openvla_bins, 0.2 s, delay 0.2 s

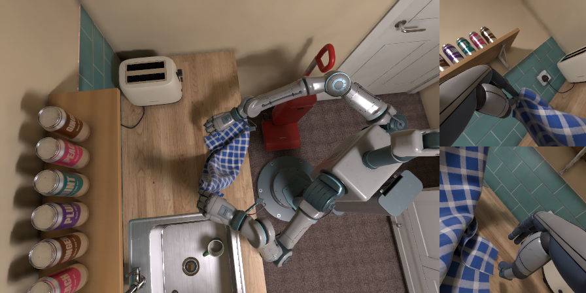R -24 -68 1152, -40 28 87, -82 31 -48, 45, tips 15 14 122, 21 74 123, 4 74 123, -12 76 120, -28 86 105. L -52 168 841, -56 -13 82, 67 50 55, 0, tips 18 -51 120, 20 -63 122, 3 -47 122, -13 -52 119, -27 -54 107. Camera 1358, 0 -22 -98

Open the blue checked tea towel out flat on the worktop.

125 132 136 127 128 127 88 128 129 128 128 127 128 128 128 128 128 127 128 128 123 129 128 128 128 128 128 128 0 128 128 128 128 128 128 128 128 128 128 128 128 128 128 128
